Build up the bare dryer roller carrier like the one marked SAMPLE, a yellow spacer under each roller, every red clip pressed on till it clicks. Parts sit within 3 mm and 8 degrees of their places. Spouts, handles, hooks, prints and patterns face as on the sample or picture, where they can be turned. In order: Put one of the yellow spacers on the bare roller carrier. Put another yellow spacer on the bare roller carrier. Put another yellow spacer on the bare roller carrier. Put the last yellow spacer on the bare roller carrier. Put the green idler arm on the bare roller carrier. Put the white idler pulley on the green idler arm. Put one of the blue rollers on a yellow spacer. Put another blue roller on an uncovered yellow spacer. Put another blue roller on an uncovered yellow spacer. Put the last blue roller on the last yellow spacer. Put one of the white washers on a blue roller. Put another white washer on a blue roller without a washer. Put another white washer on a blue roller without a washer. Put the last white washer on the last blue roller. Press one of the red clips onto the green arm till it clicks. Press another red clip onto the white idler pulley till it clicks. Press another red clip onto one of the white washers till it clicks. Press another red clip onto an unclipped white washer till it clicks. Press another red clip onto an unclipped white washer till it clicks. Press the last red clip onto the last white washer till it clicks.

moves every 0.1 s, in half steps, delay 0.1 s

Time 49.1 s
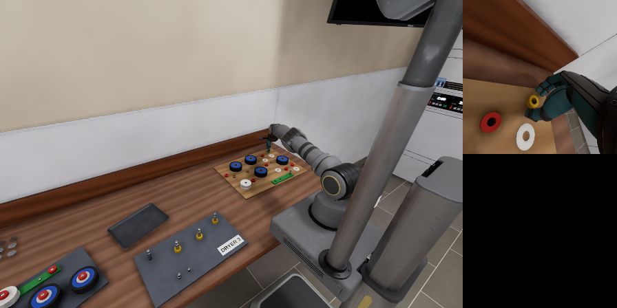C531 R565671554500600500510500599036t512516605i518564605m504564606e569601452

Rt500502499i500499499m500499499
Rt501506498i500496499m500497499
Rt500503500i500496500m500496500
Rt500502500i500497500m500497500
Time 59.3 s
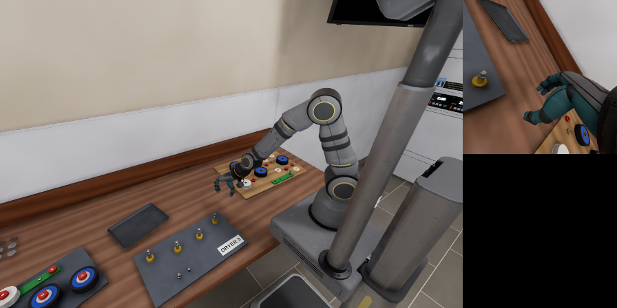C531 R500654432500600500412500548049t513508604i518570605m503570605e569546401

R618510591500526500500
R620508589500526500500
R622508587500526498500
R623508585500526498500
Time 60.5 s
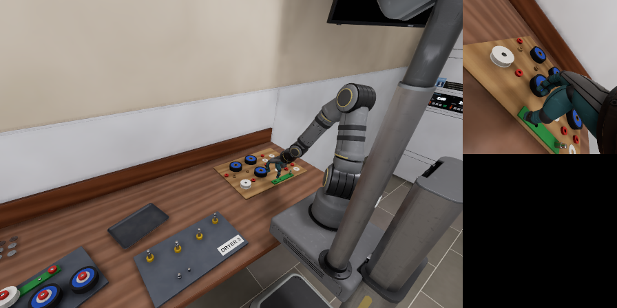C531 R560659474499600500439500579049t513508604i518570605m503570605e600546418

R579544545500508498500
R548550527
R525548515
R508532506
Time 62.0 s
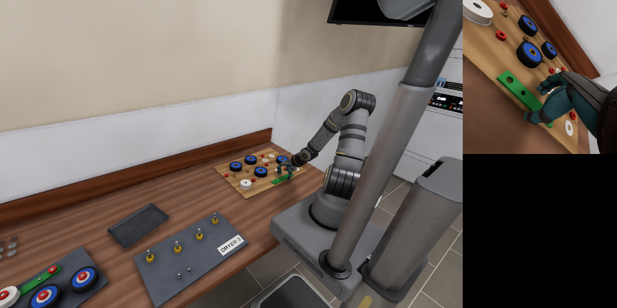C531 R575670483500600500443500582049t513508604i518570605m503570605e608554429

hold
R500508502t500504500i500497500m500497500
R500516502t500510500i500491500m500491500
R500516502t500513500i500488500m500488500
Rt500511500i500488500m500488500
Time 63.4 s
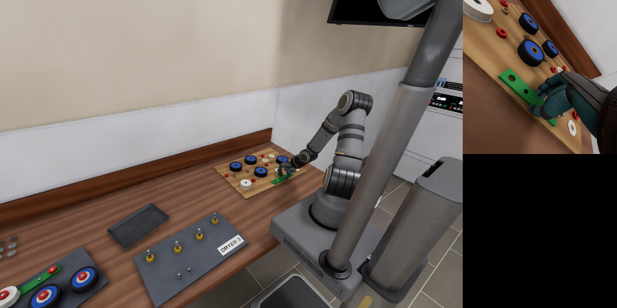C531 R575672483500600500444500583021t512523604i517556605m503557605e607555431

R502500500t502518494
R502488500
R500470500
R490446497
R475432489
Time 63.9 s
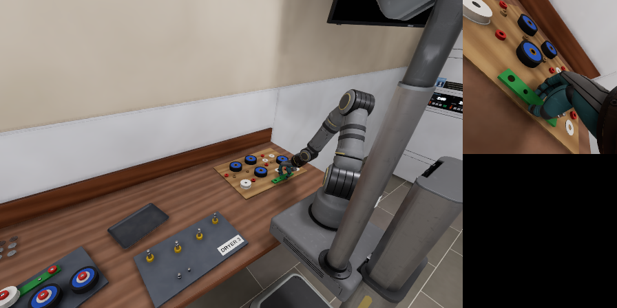C531 R575669483500600500444500583021t513523604i518556605m503557605e608554429

R446434471
R415448457500498500500
R390466443
R378480437
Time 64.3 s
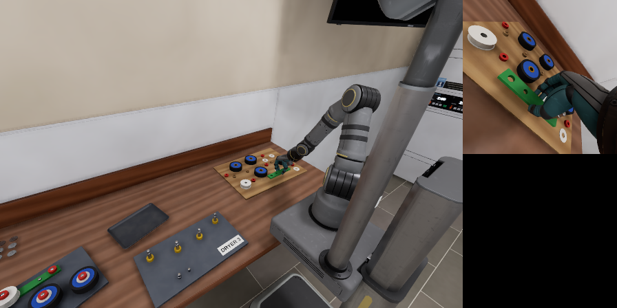C531 R566659478500600500443500583021t513523604i518556605m503557605e604548420

R378490433
R377494429
R377494427500498500500
R377494421t502519494m501495499
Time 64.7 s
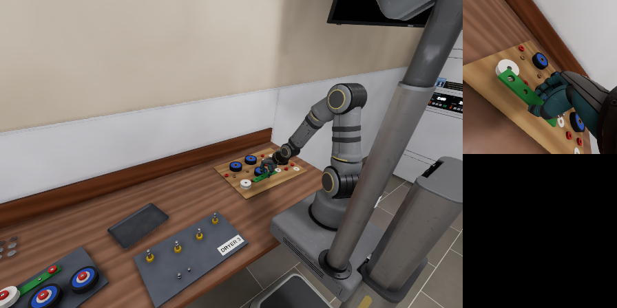C531 R545657467500600500443500582021t513523604i518556605m503557605e588544413

R381494417500496502500
R382494413
R388494409
R392494404500498500500
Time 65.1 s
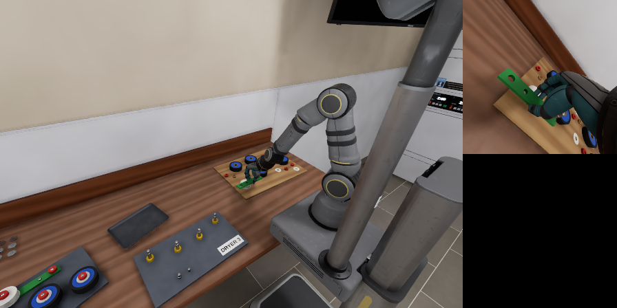C531 R526656453500600501442499581021t513523604i518556605m504557605e578544406

R398494398498498500500
R403494394498498500500
R409494389498498500500
R415494385
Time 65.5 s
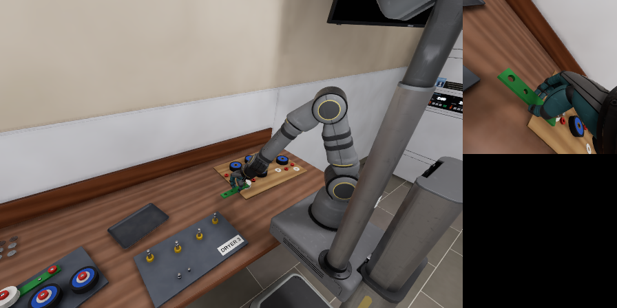C531 R508655436500600500441500581021t513523604i518556605m504557605e571545399

R423496381498498500500
R428494378
R434494376500496500500
R440494373
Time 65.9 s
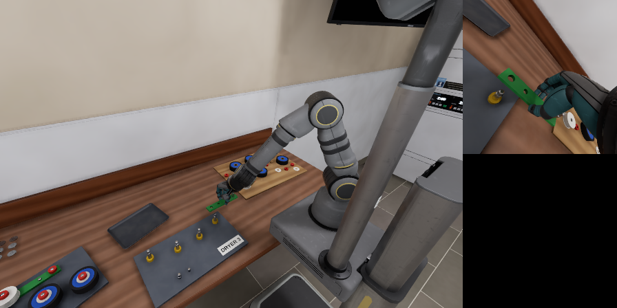C531 R495655415500600500440500580021t513523604i518556605m504557605e565548395

R444494371
R448494369498498502500
R452494369498498502500
R456496366t503519494m500494498
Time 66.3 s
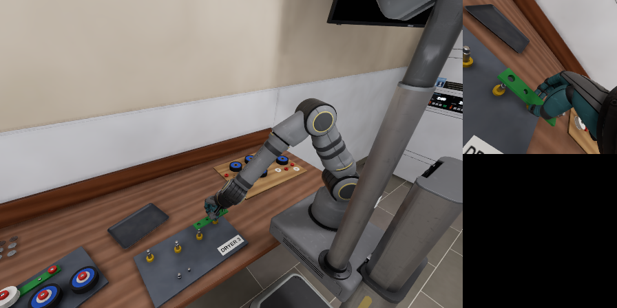C531 R486654393500600500439500579021t513523604i518556605m504557605e559551390

R460498368
R462502370500498500500
R467512382
R472524400
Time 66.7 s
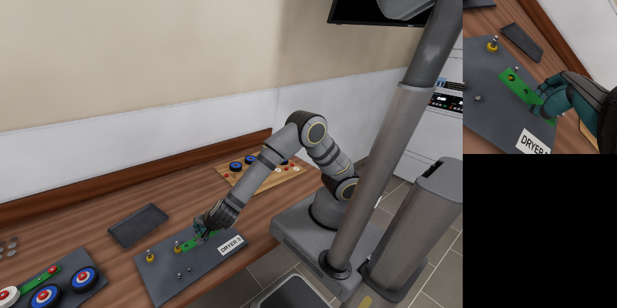C531 R479654370500600500438500579021t513523604i518556605m504557605e552557384

R482536431
R490540461
R497536484
R500528496
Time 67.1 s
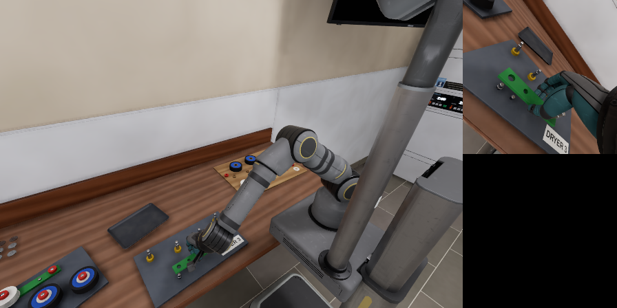C531 R476660359500600500438500579021t513523604i518556605m504557605e545565378

R500516500
R500508502
hold
hold
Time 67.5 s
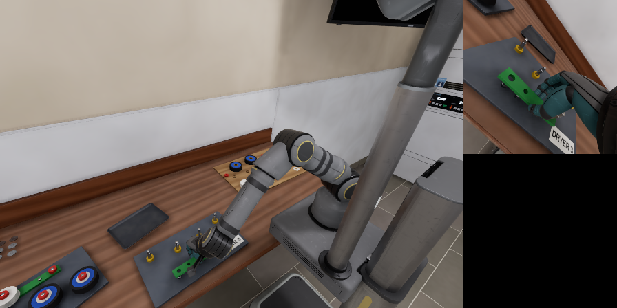C531 R476663358500600500438500578021t513523604i518556605m504557605e544567376

hold
hold
hold
R502496504
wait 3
R500502502500502500500
R500506502
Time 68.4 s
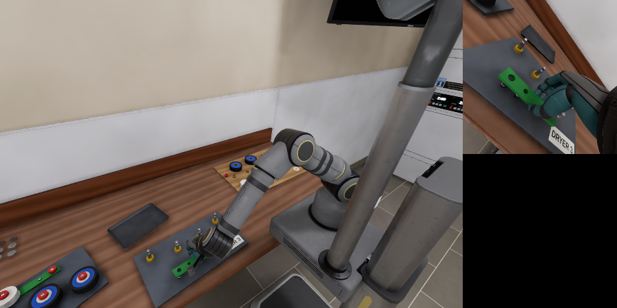C531 R476663358500600500438500578021t513523604i518556605m504557605e544567377

R500512502
R500518502500502500500e495510488
R500522502
R500526502
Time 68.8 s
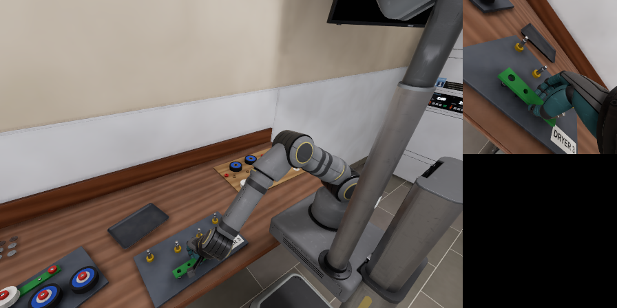C531 R476665358500600500439500579021t513523604i518556605m504557605e543568376

R502526502
R502524502
R502516502
hold
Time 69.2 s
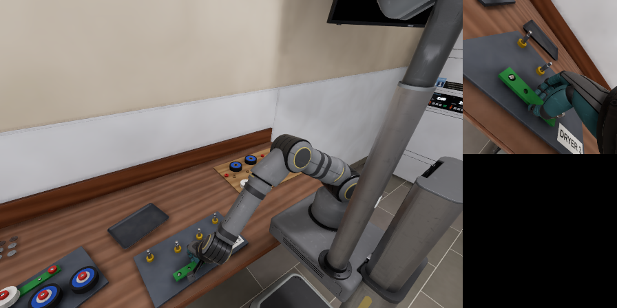C531 R476670358500600500439500579021t513523604i518556605m504557605e542571374

hold
hold
Rt502514496i499489497m500496499
R500494502t501505499i500496499m500499500
R500478502t500499500i500501500m500501500
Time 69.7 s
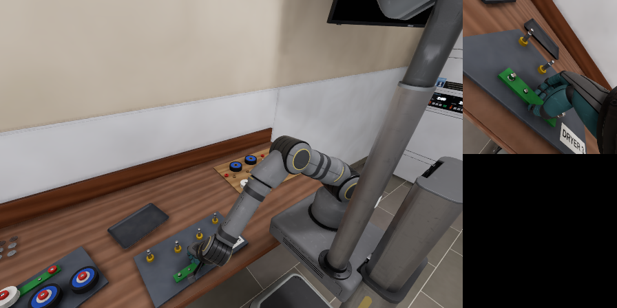C531 R476671358500600500439500579021t514523604i518556605m504557605e541571374

R500458504t500499500i500501500m500501500
R505434512t500499500i500502500m500502500
R512422525t500497500i500503500m500503500
R525430555t499491500i500509500m500509500
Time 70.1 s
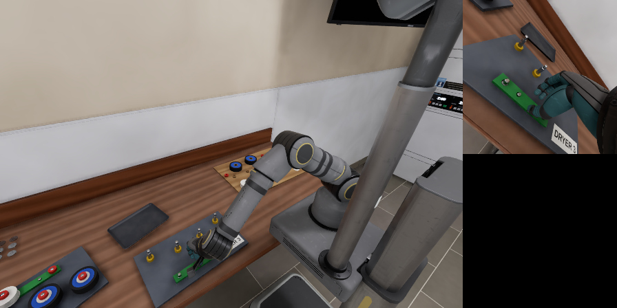C531 R476664359500600500439500579024t514521604i518558605m504559606e543568376

R541448588500498500500t499486500i500514500m500513500
R553470617t499482500i500518500m500517499
R560486631500496500500t500481500i499518500m500517499
R560496635m500512500
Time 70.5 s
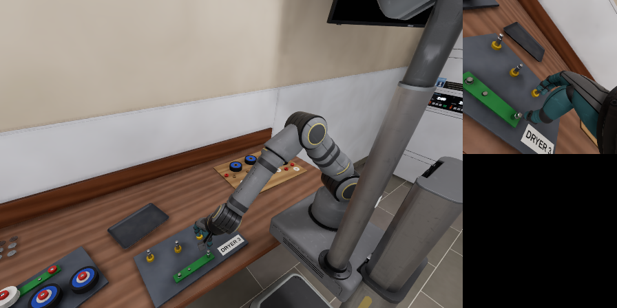C531 R482655373499600500438500579056t512506604i518574605m504574605e551557383

R562502634500496498500
R562502636500496498500
R562502636
R562502636500496500500
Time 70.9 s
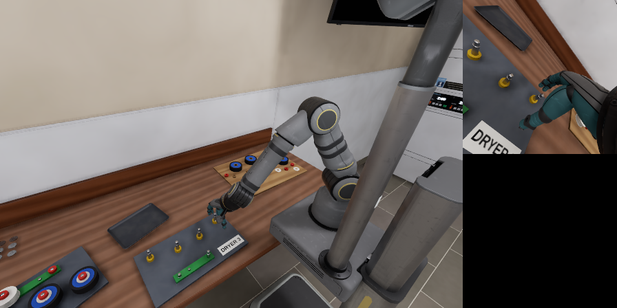C531 R492655396500600500436500577075t513495604i517583605m504583605e560550390

R560502635500496500500
R560502635500496500500
R560502635500496500500
R562502634500496500500
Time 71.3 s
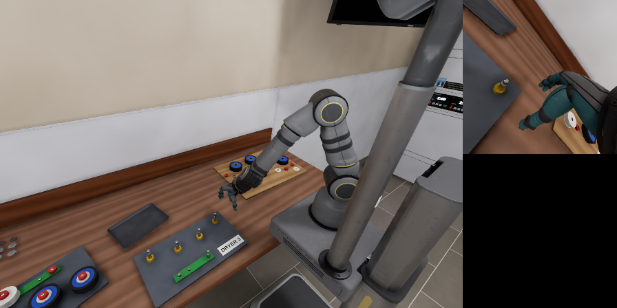C531 R502656419500600500434500575075t513495604i517583605m504583606e568546396

R562502634500496500500
R562502634500496500500
R562504634500496498500
R562508632
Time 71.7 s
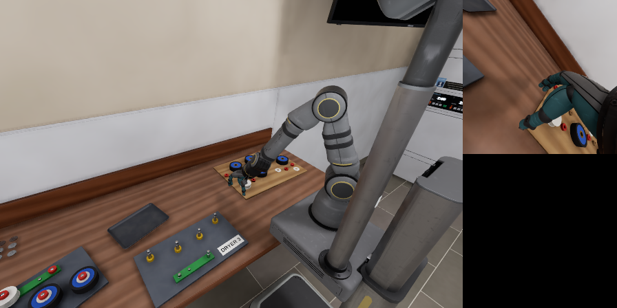C531 R512656441499600500433500574075t513495604i517583605m504583606e572545402

R560514627502496498500
R551528607
R539540586
R523548555
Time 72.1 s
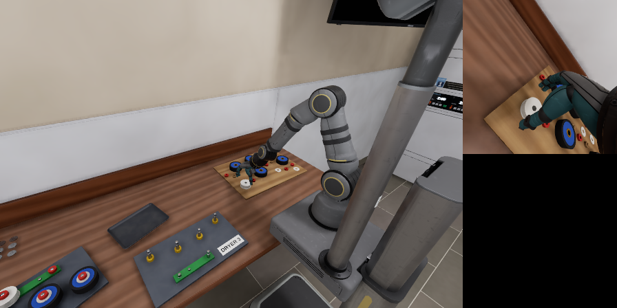C531 R521659462501600500431501573075t513495604i517583605m504583606e575547414

R512546527
R505532510
hold
hold
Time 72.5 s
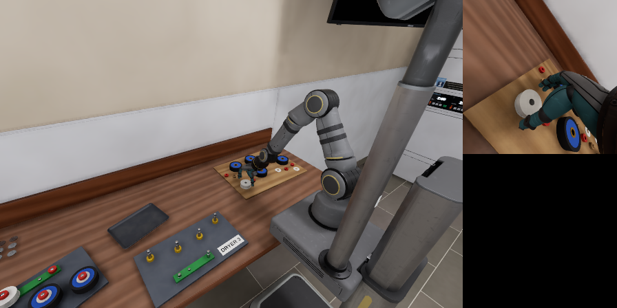C531 R523666467500600500431500573075t513495604i517583605m504583606e576552424

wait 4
R500500500
hold
hold
R500510500t500507500i500494500m500495500
R502520498t500512500i500489500m500489500
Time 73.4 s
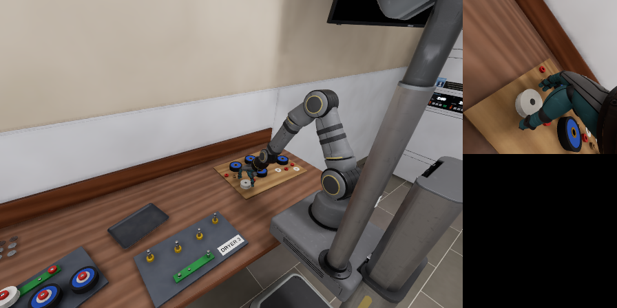C531 R523667466500600500431500573075t513495604i517583605m504583606e575552425

R500526498t500513500i500488500m500489500
R500522500t500512500i500489500m500488500
Rt500504500i500498500m500499500
Rt500507500i500496500m500499500
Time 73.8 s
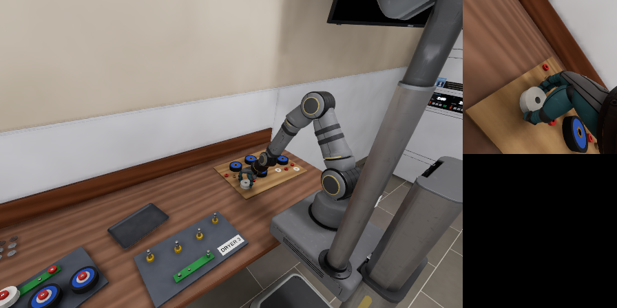C531 R523670466500600500431500573049t513508604i517570605m504570606e574555427

R502502500t500512499i500494500m500498499
R502500500t501514499i500492500m500496499
R500486498t501514498i500490499m500494499
R498470492500498500500i500489499
R486452467500494500500
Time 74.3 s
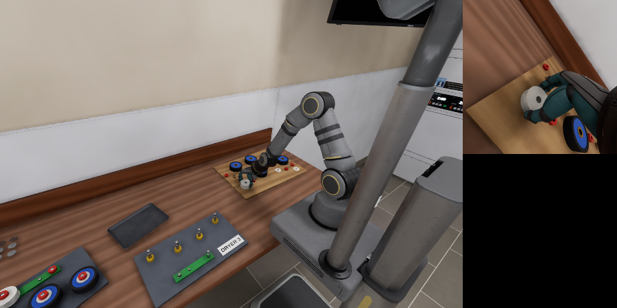C531 R523670466500600500431500573047t513511604i518570606m504571605e574555427

R476444437500492500500
R462448404498486500500
R455458385500480500500
R450470373498476500500
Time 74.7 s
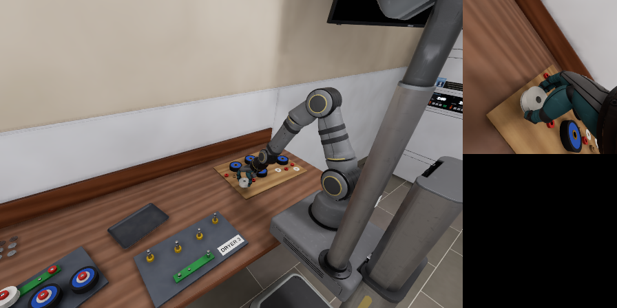C531 R520662457500600500428500570047t513510604i518569605m504570605e575549417

R448476369500472500500
R448478367498470500500
R448478367500468502500
R448480367498466500500
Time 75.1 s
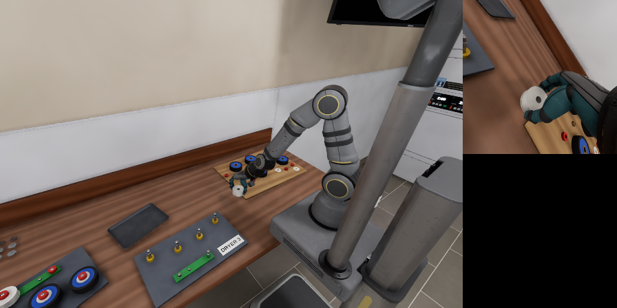C531 R511658435500600500418500558047t513510604i518569605m504570605e574545405

R448480367500466500500
R446478367498464500500
R446478365500464500500
R448478367498466500500
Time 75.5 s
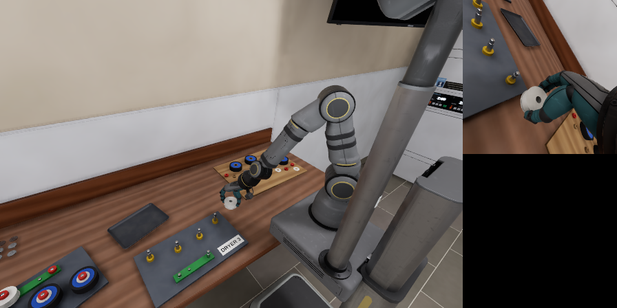C531 R503654412500600501409500541047t513510604i518569605m504570605e574544398

R448478367498468500500
R448478367498470500500
R448480369498472500500
R453488379500476500500
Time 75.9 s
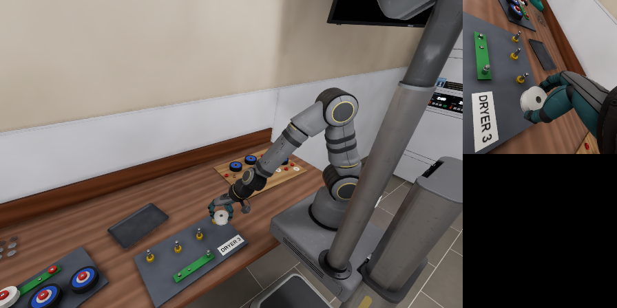C531 R494651390500600500403500522047t513510604i518569605m504570605e571545392

R459498394500482500500
R469512420500488500500
R478522443498492500500
R488526469
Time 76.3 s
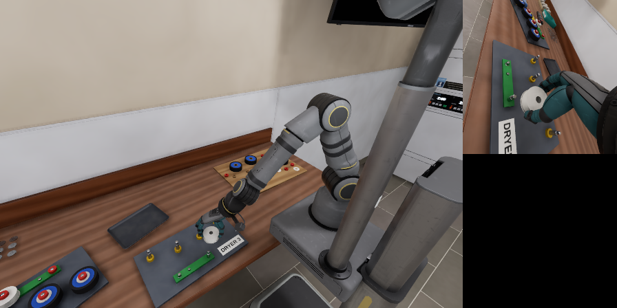C531 R487650370501600501401501510047t513510604i518569605m504570605e565547389

R495524486
R498514496
hold
R500500502
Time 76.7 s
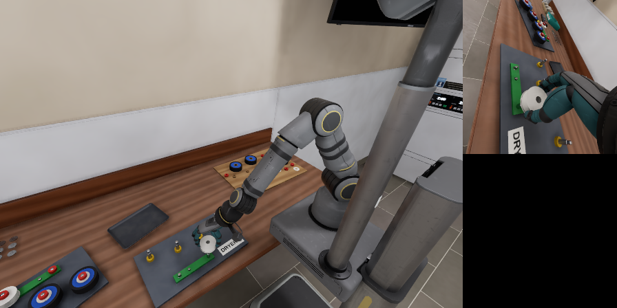C531 R485655366501600500400501509047t513510604i518569605m504570605e561550387

hold
hold
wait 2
Rt502514499i499490499
hold
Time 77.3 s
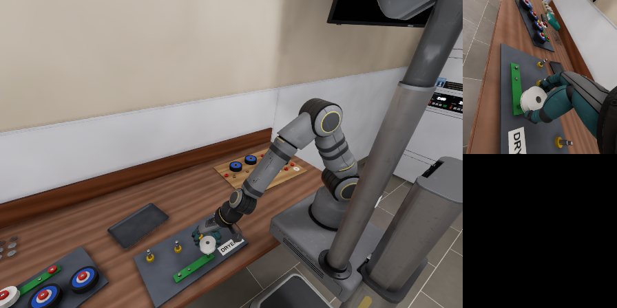C531 R485655366501600500400501509047t513510604i518569605m504570605e561550387

R500498504
hold
hold
hold
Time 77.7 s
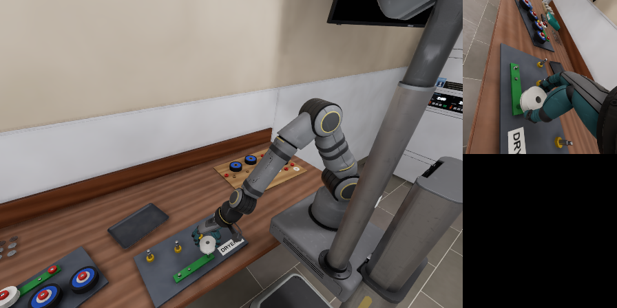C531 R485655366501600500400501509047t514510605i517569605m504570605e561550387

hold
R502502500
R502506498
R502516498
R500526500
R500532502
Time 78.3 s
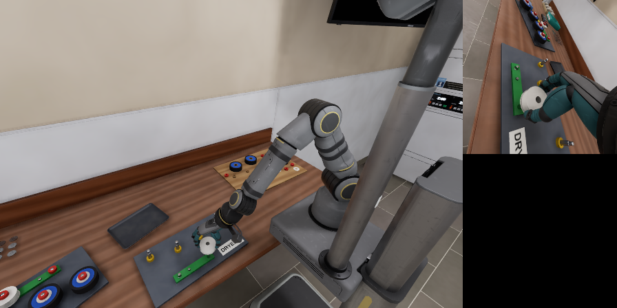C531 R485656366501600500400501509047t514510605i517569605m504570605e560550387

R500532502500500502500t500514498
R502532502
R502534502
R500536504
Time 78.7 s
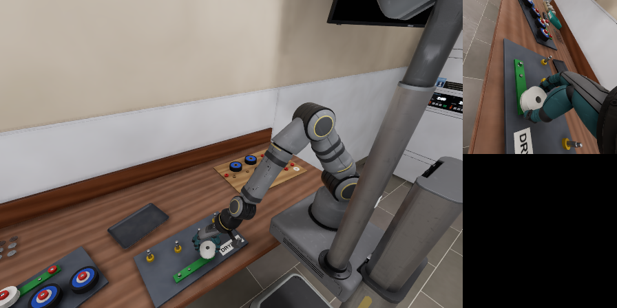C531 R485661366500600500400500509047t514510605i517569605m504570605e556553386

R500538504
R498528502
hold
hold
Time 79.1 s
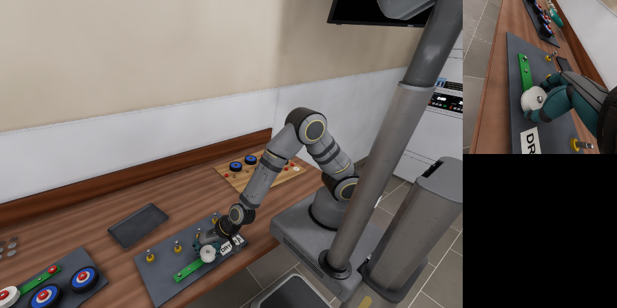C531 R485668366500600500400500509047t513510604i517569605m504570605e552556387

hold
R502498502t500511499i500493500m501497500
R502494502t500504500i500498500m500499500
R502480502t500499500i500501500m500501500
